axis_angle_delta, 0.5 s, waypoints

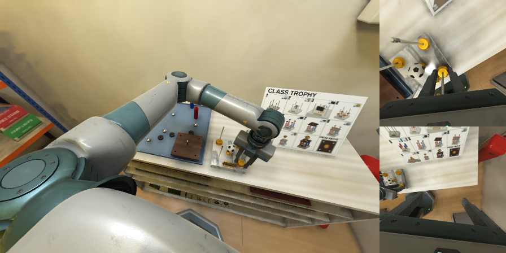R 527 -372 355, 0 0 -100, 0 -100 0, 128. L 461 -54 60, 0 0 -100, -18 -98 0, 37. Head 28 49. Camera 125 34 601, 58 31 -75, 47 -88 0

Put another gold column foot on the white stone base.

right position: 0.0 0.0 0.0
left position: 0.0 0.0 -1.1; rotation: -0.35 -0.84 -0.42 0.3; gripper: 0.0
